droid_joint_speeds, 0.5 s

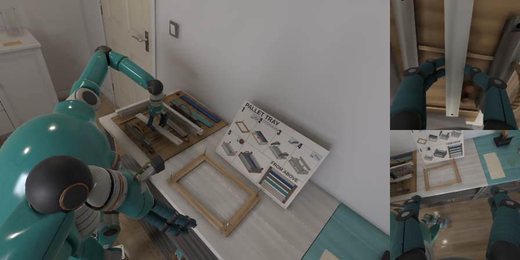R joints 117 134 -35 126 -44 87 -67, 283 -323 1258, 63 25 -73, 31 -95 -6, 126, tips 0 -75 146, 12 74 147, -12 74 147. L joints 70 100 -54 130 -86 74 -97, 374 328 880, 3 -4 -100, -85 -53 0, 31, tips 0 24 145, 12 -24 147, -12 -24 146. Torso joints 424. Base. Camera 220 -587 1683, 28 70 -66, 95 -29 10

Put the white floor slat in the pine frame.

[0.00, 0.00, -0.01, 0.00, 0.00, -0.01, 0.00, 0.00, 0.000, 0.000, 0.000, 0.000, 0.000, 0.000, 0.000, 0.000, 0.000, 0.28, -0.23, 0.01, 0.22, -0.27, 0.19, 0.49, 0.87, 0.000, 0.000, 0.000, 0.000, 0.000, 0.000, 0.000, 0.000, 0.000, 0.001, 0.000, 0.000, 0.000]
